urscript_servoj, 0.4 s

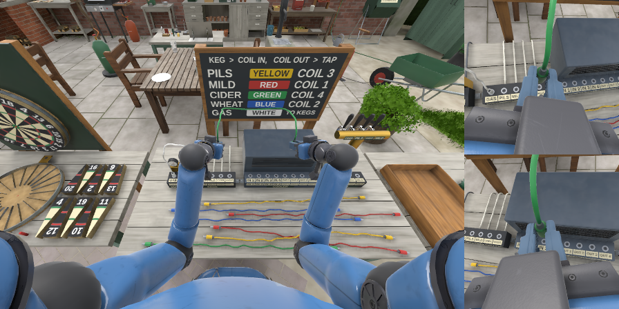R joints 15 13 134 24 -98 -16, 561 -253 388, 77 21 -60, 27 -96 0, 15. L joints -20 14 133 -4 -95 3, 561 59 389, 77 -20 -61, -26 -97 0, 15. Torso joints 796. Base. Head 0 50. Camera 107 -1 877, 64 0 -77, 0 -100 0
servoj([0.2661, 0.2324, 2.3427, 0.4249, -1.7141, -0.2775]) # right
rq_move(214) # right
servoj([-0.3451, 0.2506, 2.3204, -0.0687, -1.6536, 0.0468]) # left
rq_move(214) # left
set_torso([0.796])
set_base([0.000, 0.000, 0.0000])
set_head([-0.0012, 0.8798])

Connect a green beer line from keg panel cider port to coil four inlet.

servoj([0.2413, 0.1275, 2.0991, 0.4073, -1.3844, -0.4038]) # right
rq_move(255) # right
servoj([-0.3089, 0.1440, 2.0832, -0.0414, -1.3074, 0.0384]) # left
rq_move(255) # left
set_base([0.000, 0.000, -0.0001])
set_head([0.0003, 0.8799])
